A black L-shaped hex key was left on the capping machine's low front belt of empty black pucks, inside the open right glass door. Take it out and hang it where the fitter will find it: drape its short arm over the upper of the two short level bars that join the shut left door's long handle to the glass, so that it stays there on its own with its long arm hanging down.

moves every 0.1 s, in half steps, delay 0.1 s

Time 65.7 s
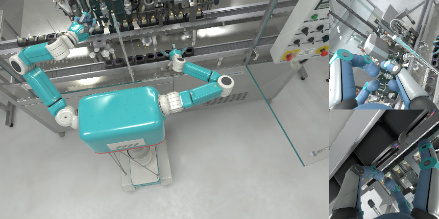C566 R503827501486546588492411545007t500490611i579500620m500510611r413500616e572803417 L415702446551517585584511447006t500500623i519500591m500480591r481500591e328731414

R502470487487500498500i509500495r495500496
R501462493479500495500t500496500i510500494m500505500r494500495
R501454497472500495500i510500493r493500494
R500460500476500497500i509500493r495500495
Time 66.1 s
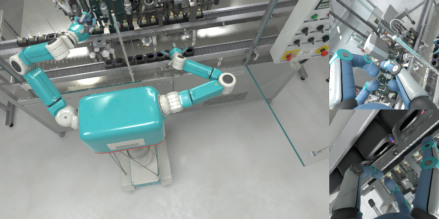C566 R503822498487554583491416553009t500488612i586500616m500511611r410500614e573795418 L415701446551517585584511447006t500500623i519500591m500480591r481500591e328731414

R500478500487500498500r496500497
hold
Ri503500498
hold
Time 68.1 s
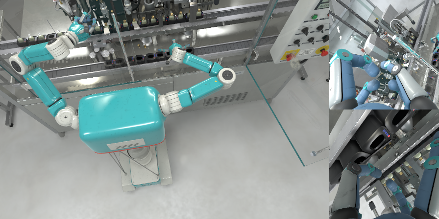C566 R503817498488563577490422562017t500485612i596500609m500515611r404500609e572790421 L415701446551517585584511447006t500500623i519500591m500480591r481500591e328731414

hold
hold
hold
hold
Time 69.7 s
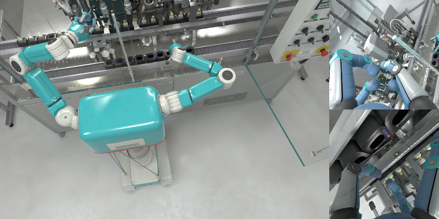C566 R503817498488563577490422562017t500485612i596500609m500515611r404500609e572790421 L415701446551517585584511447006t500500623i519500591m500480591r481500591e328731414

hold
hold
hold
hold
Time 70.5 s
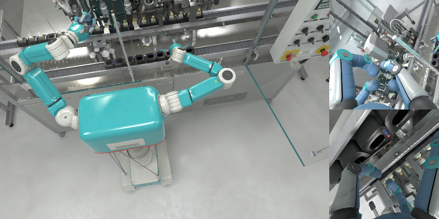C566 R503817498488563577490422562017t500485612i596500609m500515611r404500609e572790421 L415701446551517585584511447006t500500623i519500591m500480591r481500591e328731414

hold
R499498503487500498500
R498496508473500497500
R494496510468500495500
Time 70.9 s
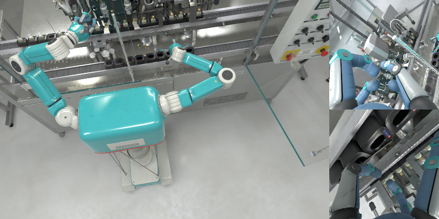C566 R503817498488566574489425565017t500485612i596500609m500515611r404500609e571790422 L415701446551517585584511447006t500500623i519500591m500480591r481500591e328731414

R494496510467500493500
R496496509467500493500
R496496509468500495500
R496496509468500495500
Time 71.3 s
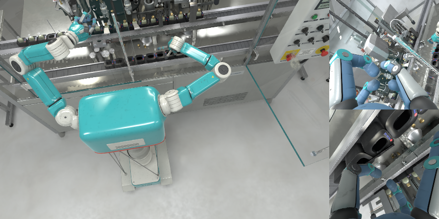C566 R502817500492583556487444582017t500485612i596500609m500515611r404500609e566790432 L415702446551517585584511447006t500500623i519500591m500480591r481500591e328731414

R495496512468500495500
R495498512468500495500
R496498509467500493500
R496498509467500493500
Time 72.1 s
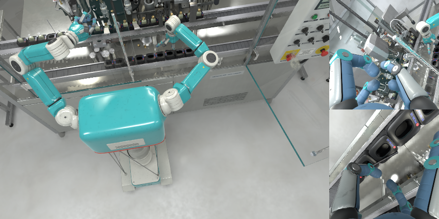C566 R500818504498600508484492598017t500485612i596500609m500515611r404500609e549788450 L415701446551517585584511447006t500500623i519500591m500480591r481500591e328731414

R500496500495554498500e497468502 Le502500499
R503496498500578500500
R501498497500596500500
R499498498500604500500
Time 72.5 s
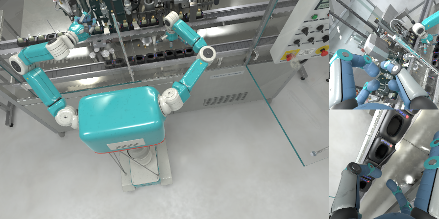C566 R500818504500600500520500598017t500485612i596500609m500515611r404500609e547782452 L415702446551517585584511447006t500500623i519500591m500480591r481500591e328731414

R499498498500608500500
R502498499500608500500
R502498499500610500500
R499496498499610498500
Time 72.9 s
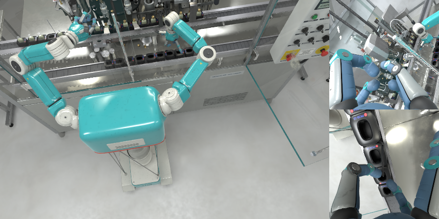C566 R500818505500600500584500554017t500485612i596500609m500515611r404500609e547782452 L415701446551517585584511447006t500500623i519500591m500480591r481500591e328731414

R499496498499608498500
R499496498502610499500
R501498497502610499500
R501498497500610500500
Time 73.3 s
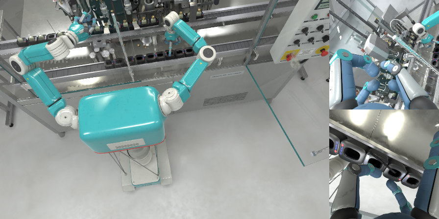C566 R500818505500600500597500475017t500485612i596500609m500515611r404500609e547781452 L415702446551517585584511447006t500500623i519500591m500480591r481500591e328731414

R500498500500610500500
R500496500499608498500
R501496497499600498500
R501498497500586500500
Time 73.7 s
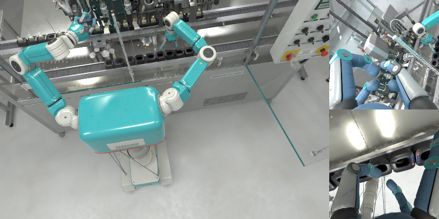C566 R500818505500600500548500412017t500485612i596500609m500515611r404500609e547781452 L415702446551517585584511447006t500500623i519500591m500480591r481500591e328731414

R502500499498570501500
R502508503488542500500e487498509
R502516508477514499500e474494519 Le500500500
R501520511472502499500e466494521
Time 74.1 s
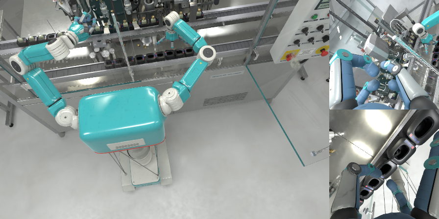C566 R500819505500600496499496400017t500485612i596500609m500515611r404500609e546781452 L415701446551517585584511447006t500500623i519500591m500480591r481500591e328731414

R503518510475500500500e466496521
R501508506487498501500e479494512
R500500500496498500500e491496505
Re500504500
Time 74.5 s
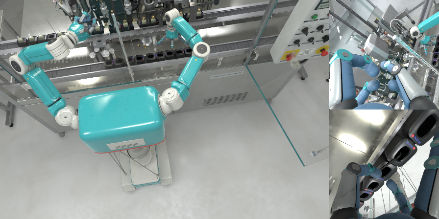C566 R501823507499598479498479402017t500485612i596500609m500515611r404500609e539779457 L415702447551517585584511447006t500500623i519500591m500480591r481500591e328731414

hold
hold
hold
hold
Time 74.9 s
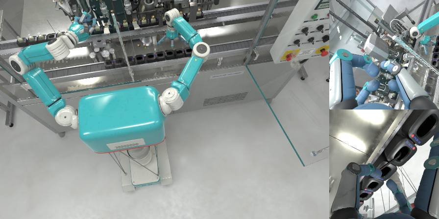C566 R501823507499598479499479402017t500485612i596500609m500515611r404500609e539780457 L415702446551517585584511447006t500500623i519500591m500480591r481500591e328731414

hold
hold
hold
hold
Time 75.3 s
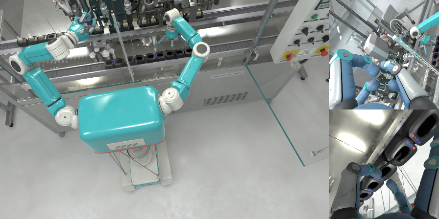C566 R501823507499598479499479402017t500485612i596500609m500515611r404500609e539780457 L415702446551517585584511447006t500500623i519500591m500480591r481500591e328731414

hold
hold
hold
hold
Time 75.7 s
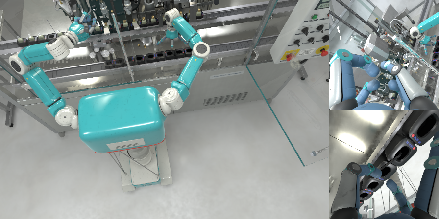C566 R501823507499598479499479402017t500485612i596500609m500515611r404500609e539780457 L415701446551517585584511447006t500500623i519500591m500480591r481500591e328731414

hold
hold
hold
hold
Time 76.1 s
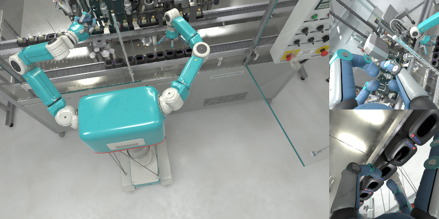C566 R501823507499598479499479402017t500485612i596500609m500515611r404500609e539780457 L415702446551517585584511447006t500500623i519500591m500480591r481500591e328731414

hold
hold
hold
hold
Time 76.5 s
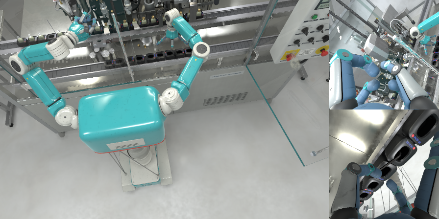C566 R501823507499598479499479402017t500485612i596500609m500515611r404500609e539780457 L415702446551517585584511447006t500500623i519500591m500480591r481500591e328731414

hold
hold
R504514491502494499500
R509530484502488499500
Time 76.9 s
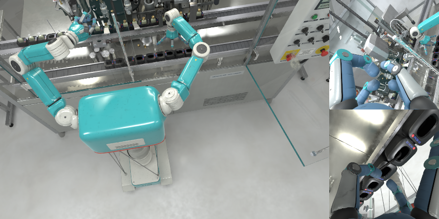C566 R501823507499598479499479402017t500485612i596500609m500515611r404500609e539780457 L415702446551517585584511447006t500500623i519500591m500480591r481500591e328731414

R511534483502484499500
R509532484503484501500
R505526488
R502518495
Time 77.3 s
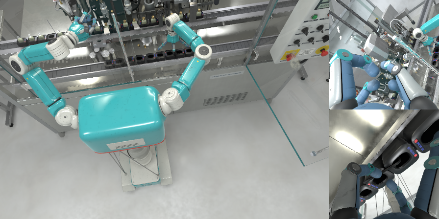C566 R503830503502598481509481402017t500485612i596500609m500515611r404500609e543783455 L415702446551517585584511447006t500500623i519500591m500480591r481500591e328731414

R502510495
R501502490
R500498488
R500496488
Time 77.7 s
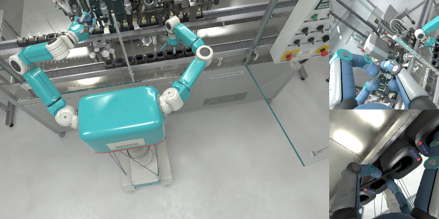C566 R503833502502598481510481402017t500485612i596500609m500515611r404500609e545784454 L415702447551517585584511447006t500500623i519500591m500480591r481500591e328731414

R500496488
R500498488
R503498489
R503496489
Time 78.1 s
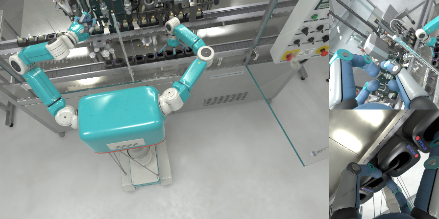C566 R503833500502598481510481402017t500485612i596500609m500515611r404500609e546784453 L415702446551517585584511447006t500500623i519500591m500480591r481500591e328731414

R500496488
R500498488
hold
hold
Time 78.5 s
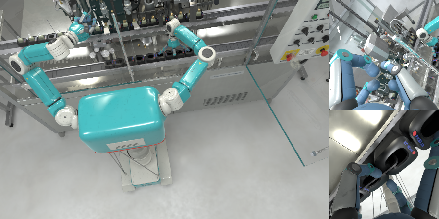C566 R503833498502598481510481402017t500485612i596500609m500515611r404500609e548784451 L415702446551517585584511447006t500500623i519500591m500480591r481500591e328731414

hold
hold
hold
hold
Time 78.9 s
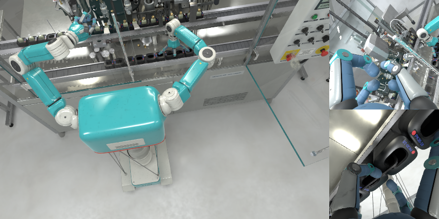C566 R503833498502598481510481402017t500485612i596500609m500515611r404500609e548784451 L415702446551517585584511447006t500500623i519500591m500480591r481500591e328731414

hold
hold
hold
hold
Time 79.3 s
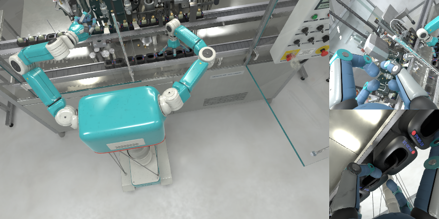C566 R503833498502598481510481402017t500485612i596500609m500515611r404500609e548784451 L415702446551517585584511447006t500500623i519500591m500480591r481500591e328731414

hold
hold
hold
hold
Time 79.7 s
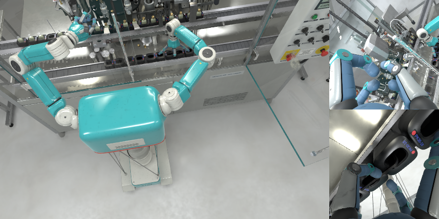C566 R503833498502598481510481402017t500485612i596500609m500515611r404500609e548784451 L415702446551517585584511447006t500500623i519500591m500480591r481500591e328731414

hold
R498498501
R496498505
R491498505500504500500
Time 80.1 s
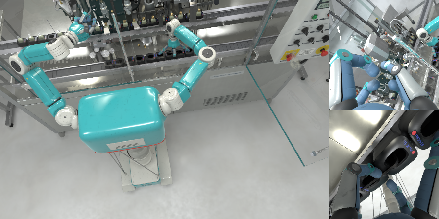C566 R503833498502598481510481402017t500485612i596500609m500515611r404500609e547784452 L415701446551517585584511447006t500500623i519500591m500480591r481500591e328731414

R487498501500508500500
R490502499
R497504499
R501506497t500499500
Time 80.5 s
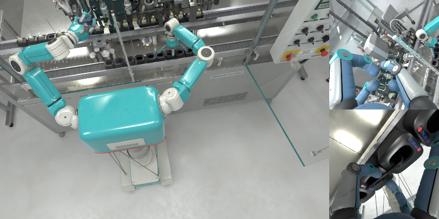C566 R501833499501598481506481402016t500485611i596500609m500515611r404500609e546784453 L415701446551517585584511447006t500500623i519500591m500480591r481500591e328731414

R501508497
hold
Rt500497502
Rt500501503m500495500
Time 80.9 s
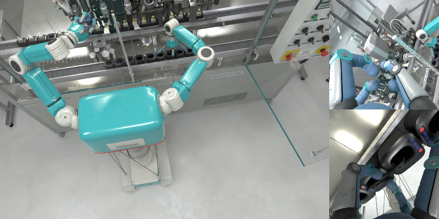C566 R501834499501598482506482402015t500487609i596500609m500515611r404500609e546784453 L415701446551517585584511447006t500500623i519500591m500480591r481500591e328731414

Rt500503502
Rm500495500
Rt500503502m500494500
Rt500503502m500494500
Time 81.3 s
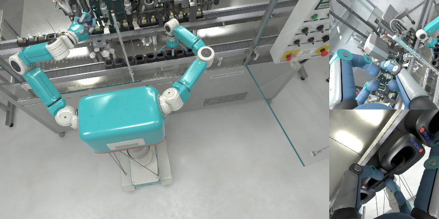C566 R501834499501598482506482402008t500490610i596500609m500511612r404500609e546784453 L415702446551517585584511447006t500500623i519500591m500480591r481500591e328731414

Rt500503501m500494499
Rt500500501m500499499
Rt500500499i499500501m500496496
Rt500501499i496500504m500494495r503500503
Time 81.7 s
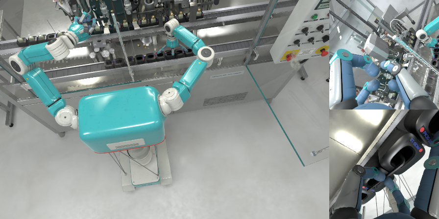C566 R501834499501598482506482402001t500493610i596500609m500507612r404500609e546784453 L415701446551517585584511447006t500500623i519500591m500480591r481500591e328731414

Ri495500504r506500505
Ri495500504r506500505
Rt500502499i495500504m500495497r506500504
Ri495500504r505500503
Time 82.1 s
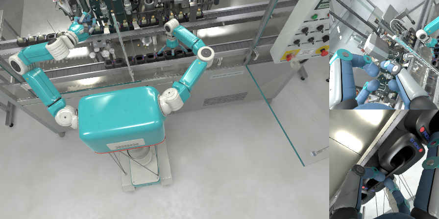C566 R501834499501598481506481402000t500493610i593500612m500507611r409500613e546784453 L415701446551517585584511447006t500500623i519500591m500480591r481500591e328731414

Ri495500504r505500503
R501500497i495500504r506500504
R502496499
R500496500m500496498r506500503
